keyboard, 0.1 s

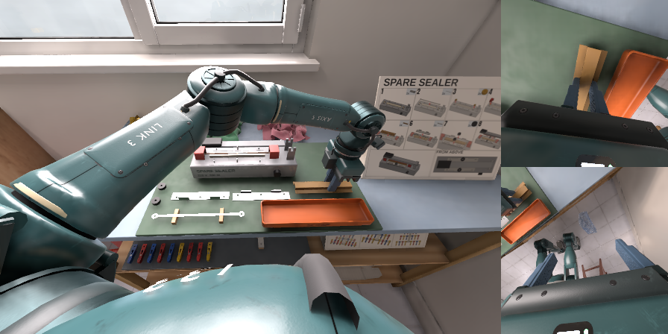R 419 133 106, -1 100 0, 95 1 -31, 110. L 233 402 335, 0 100 1, 3 1 -100, 19. Base. Head 18 45. Camera 438, 0 71 71, 100 0 0

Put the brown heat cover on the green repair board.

L> f2 x19
